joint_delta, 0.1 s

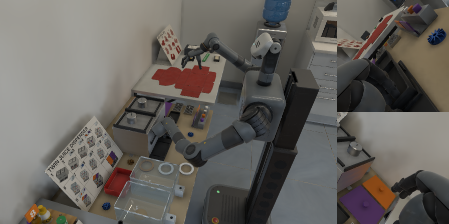R joints -13 64 40 130 77 -84 11, 450 -430 376, 8 2 -100, 98 17 9, 96, tips 17 -12 122, 29 106 124, 6 106 125, -13 41 67. L joints 47 25 -63 79 89 -41 -61, 544 -97 32, 15 -25 -96, 14 96 -23, 17, tips 17 -30 123, 25 -64 124, 6 -63 125, -13 -40 66. Torso joints 641. Base. Camera 247 1094 1115, 19 -79 -59, -97 -24 1

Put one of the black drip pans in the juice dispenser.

R497496462499472530502485t500512502i499489501m500488500r500500501 L512519492531494505536500t500500500i500499500m500501500r500500500 T501 B500500500
